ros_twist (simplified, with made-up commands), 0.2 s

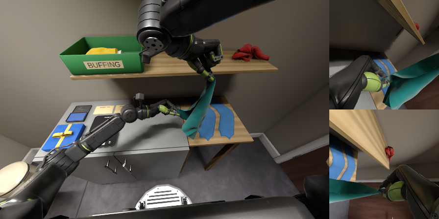R 397 -176 1188, -28 -60 -75, 80 -58 16, 0, tips 12 41 125, 17 53 126, 6 45 63, -10 43 56, -22 42 51. L 431 -97 980, -36 -89 -28, -93 36 4, 0, tips 15 -39 126, 16 -52 126, 6 -45 63, -10 -43 56, -22 -42 51. Base. Camera 101 -5 1379, 67 -5 -74, -8 -100 0

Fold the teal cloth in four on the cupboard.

right_twist: {linear: {x: 0.004, y: 0.018, z: -0.024}, angular: {x: 0.46, y: -0.07, z: 0.28}}
right_gripper: {position: 0.000}
right_thumb: {thumb_x: 0.000, thumb_y: 0.000, thumb_z: 0.000}
right_index: {index_x: 0.000, index_y: 0.000, index_z: 0.000}
right_middle: {middle_x: 0.000, middle_y: 0.000, middle_z: 0.000}
right_ring: {ring_x: 0.000, ring_y: 0.000, ring_z: 0.000}
right_little: {little_x: 0.000, little_y: 0.000, little_z: 0.000}
left_twist: {linear: {x: -0.004, y: 0.109, z: 0.029}, angular: {x: 0.38, y: -0.11, z: 0.14}}
left_gripper: {position: 0.000}
left_thumb: {thumb_x: 0.000, thumb_y: 0.000, thumb_z: 0.000}
left_index: {index_x: 0.000, index_y: 0.000, index_z: 0.000}
left_middle: {middle_x: 0.000, middle_y: 0.000, middle_z: 0.000}
left_ring: {ring_x: 0.000, ring_y: 0.000, ring_z: 0.000}
left_little: {little_x: 0.000, little_y: 0.000, little_z: 0.000}
cmd_vel: {linear: {x: 0.000, y: 0.000}, angular: {z: 0.00}}
